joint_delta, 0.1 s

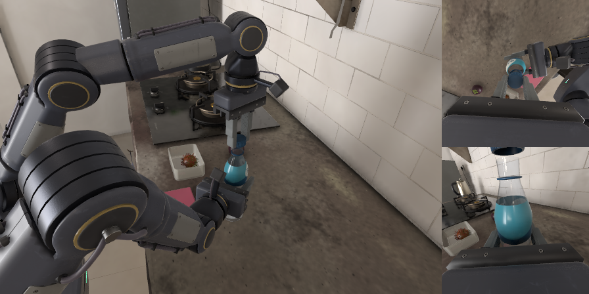R joints -24 48 -2 107 153 45 -2, 572 110 111, 69 71 -14, 72 -70 0, 54. L joints -44 51 -60 46 23 100 117, 559 94 240, 1 0 -100, -90 -43 -1, 31. Torso joints 525. Camera 348 -425 586, 26 79 -55, 95 -30 2

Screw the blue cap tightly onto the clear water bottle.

R501501500499500500501495 L490505479516514491490469
